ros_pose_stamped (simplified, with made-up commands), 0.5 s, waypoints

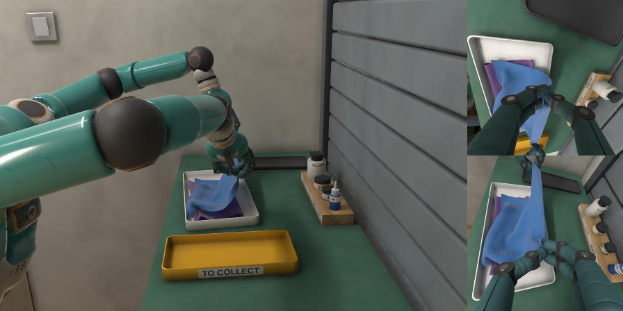R 579 163 118, 24 63 -74, 96 -7 26, 0, tips 0 -5 143, 12 6 145, -12 5 145. L 571 371 129, 27 -19 -95, 96 10 25, 0, tips 0 6 146, 12 -2 147, -12 -5 147. Base. Camera 497 -819 477, 7 95 -31, 100 -8 -3
right_pose: {position: {x: 0.5788, y: 0.1628, z: 0.1179}, orientation: {x: -0.652, y: -0.667, z: -0.332, w: 0.141}}
right_gripper: {position: 0.0000}
right_thumb: {thumb_x: 0.0000, thumb_y: -0.0048, thumb_z: 0.1430}
right_index: {index_x: 0.0115, index_y: 0.0062, index_z: 0.1452}
right_middle: {middle_x: -0.0115, middle_y: 0.0051, middle_z: 0.1451}
left_pose: {position: {x: 0.5715, y: 0.3713, z: 0.1289}, orientation: {x: 0.670, y: 0.723, z: 0.023, w: 0.164}}
left_gripper: {position: 0.0000}
left_thumb: {thumb_x: 0.0000, thumb_y: 0.0063, thumb_z: 0.1459}
left_index: {index_x: 0.0115, index_y: -0.0025, index_z: 0.1474}
left_middle: {middle_x: -0.0115, middle_y: -0.0050, middle_z: 0.1471}
base: {forward: 0.0000, left: 0.0000, turn_left: 0.000}

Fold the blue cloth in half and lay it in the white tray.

right_pose: {position: {x: 0.5860, y: 0.1626, z: 0.1116}, orientation: {x: -0.653, y: -0.664, z: -0.336, w: 0.137}}
right_thumb: {thumb_x: 0.0000, thumb_y: 0.0044, thumb_z: 0.1384}
right_index: {index_x: 0.0115, index_y: -0.0028, index_z: 0.1412}
right_middle: {middle_x: -0.0115, middle_y: -0.0026, middle_z: 0.1413}
left_pose: {position: {x: 0.5784, y: 0.3714, z: 0.1237}, orientation: {x: 0.670, y: 0.722, z: 0.030, w: 0.169}}
left_thumb: {thumb_x: 0.0000, thumb_y: -0.0108, thumb_z: 0.1371}
left_index: {index_x: 0.0115, index_y: 0.0120, index_z: 0.1403}
left_middle: {middle_x: -0.0115, middle_y: 0.0084, middle_z: 0.1409}
base: {forward: 0.0001, left: 0.0001, turn_left: 0.000}
